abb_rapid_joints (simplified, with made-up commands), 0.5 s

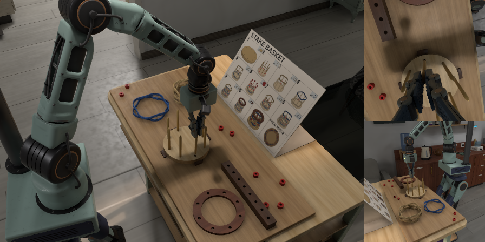R joints -40 25 -27 111 16 48 84, 456 144 994, 0 1 -100, -98 -20 0, 6. Torso joints 397. Base. Camera 164 -657 1874, 21 68 -70, 96 -29 0
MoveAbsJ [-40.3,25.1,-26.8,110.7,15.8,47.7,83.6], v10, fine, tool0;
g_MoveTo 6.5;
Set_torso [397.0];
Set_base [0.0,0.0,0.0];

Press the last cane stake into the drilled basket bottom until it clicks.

MoveAbsJ [-40.1,26.0,-26.3,110.8,16.4,46.6,83.3], v20, fine, tool0;
g_MoveTo 0.0;
